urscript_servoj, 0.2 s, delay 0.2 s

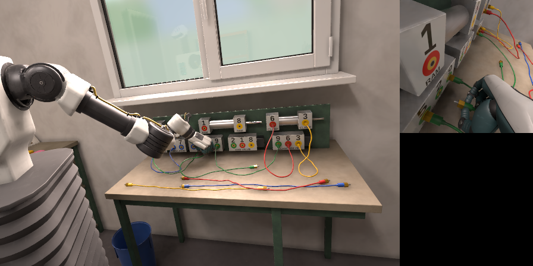R joints 1 47 79 10 -80 126, 361 -656 38, 34 -10 -94, -50 -86 -9, 1, tips 18 34 107, 19 56 108, 6 45 62, -11 44 55, -23 42 50. Torso joints 335. Base. Camera -694 -437 478, 94 -18 -29, -23 -96 -14
servoj([0.0190, 0.8152, 1.3784, 0.1720, -1.3895, 2.2010])
rq_move(251)
set_thumb([0.018, 0.034, 0.107])
set_index([0.019, 0.056, 0.108])
set_middle([0.006, 0.045, 0.062])
set_ring([-0.011, 0.044, 0.055])
set_little([-0.023, 0.042, 0.050])
set_torso([0.335])
set_base([0.000, 0.000, 0.0000])

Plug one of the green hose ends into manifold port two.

servoj([0.1099, 0.7831, 1.2944, 0.1399, -1.4048, 2.1444])
rq_move(254)
set_thumb([0.019, 0.049, 0.099])
set_index([0.022, 0.042, 0.099])
set_middle([0.006, 0.046, 0.061])
set_ring([-0.011, 0.044, 0.056])
set_little([-0.022, 0.042, 0.050])
